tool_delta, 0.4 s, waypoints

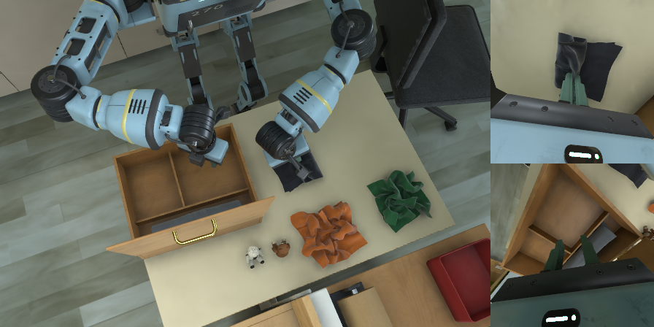R -87 1045 386, 2 100 1, 92 -2 -38, 32. L 155 1161 434, 36 93 12, -87 38 -32, 2. Base. Camera 2017, 1 94 34, 100 -1 0

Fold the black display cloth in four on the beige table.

R497495498502498478500 L501520511505500500498 B500500500
